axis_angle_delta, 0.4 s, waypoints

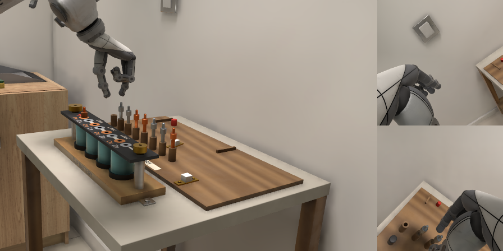R 580 60 118, 2 -1 -100, 100 -1 2, 11, tips 15 31 134, 17 71 135, 7 46 79, -11 44 71. L 540 342 305, 0 0 -100, -100 0 0, 104, tips 9 10 133, 25 -112 135, 6 -113 135, -11 -113 131. Base. Camera 111 -868 343, 58 76 -28, 81 -59 7

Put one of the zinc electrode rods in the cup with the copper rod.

right position: 2.2 1.4 -1.2; rotation: 0.31 -0.85 0.41 1.2; gripper: 1.2; thumb: 0.0 0.0 0.0; index: 0.0 0.0 0.0; middle: 0.0 0.0 0.0; ring: 0.0 0.0 -0.1
left position: 0.0 0.0 0.0
base: 0.0 0.1 0.0
